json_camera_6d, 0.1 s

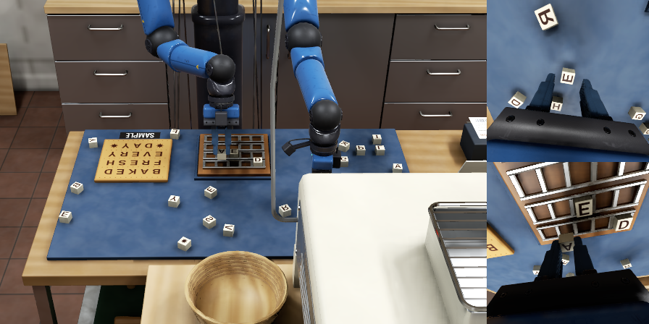R -59 -34 1964, 0 95 31, 100 0 1, 23. L 197 68 1854, 0 81 59, 9 -58 81, 44. Base. Camera 1203, 1 -81 -58
{"right": {"position": [-0.059, -0.034, 1.964], "rotation": [-0.014, -0.310, 0.951, 1.000, -0.003, 0.014], "gripper": 0.023}, "left": {"position": [0.197, 0.068, 1.854], "rotation": [-0.996, -0.054, 0.067, 0.086, -0.583, 0.808], "gripper": 0.044}, "base": [0.000, 0.000, 0.000]}

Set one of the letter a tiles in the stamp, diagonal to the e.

{"right": {"position": [-0.059, -0.030, 1.966], "rotation": [-0.015, -0.310, 0.951, 1.000, -0.003, 0.014], "gripper": 0.000}, "left": {"position": [0.196, 0.072, 1.857], "rotation": [-0.996, -0.057, 0.071, 0.091, -0.583, 0.808], "gripper": 0.044}, "base": [0.000, 0.000, 0.000]}
